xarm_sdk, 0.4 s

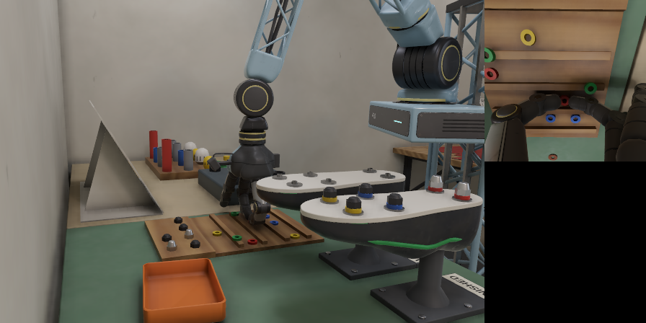R 527 253 14, 0 0 -100, 34 -94 0, 12, tips 0 -20 158, 30 122 159, 0 16 160, -30 118 163. Camera 526 1162 316, 2 -98 -18, -100 -3 1
arm.set_servo_cartesian([526.9, 252.8, 13.6, 179.8, 0.3, 20.1])
arm.set_gripper_position(67)
arm.move_thumb(0.0, -19.6, 157.7)
arm.move_index(30.3, 122.2, 159.3)
arm.move_middle(0.0, 15.7, 159.8)
arm.move_ring(-30.3, 118.1, 162.7)

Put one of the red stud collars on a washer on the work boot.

arm.set_servo_cartesian([516.2, 262.3, 54.1, 179.8, 0.3, 20.1])
arm.set_gripper_position(0)
arm.move_thumb(0.0, -16.3, 157.0)
arm.move_index(30.3, 110.0, 168.3)
arm.move_middle(0.0, 12.6, 157.9)
arm.move_ring(-30.3, 114.0, 165.4)
